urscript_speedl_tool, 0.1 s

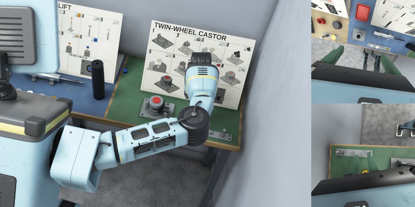R 254 1085 855, 8 87 -48, -100 5 -6, 25. L -551 858 1075, 0 100 0, 98 0 -19, 110. Base. Camera 1175, 6 77 64, 100 -8 0

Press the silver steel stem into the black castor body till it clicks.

speedl(in_tool([0.036, -0.082, 0.029, 0.36, 0.20, -0.60]), a=5) # right
rq_move(197) # right
speedl(in_tool([0.000, 0.000, 0.000, 0.00, 0.00, 0.00]), a=5) # left
rq_move(0) # left
set_base([0.000, 0.000, 0.00])
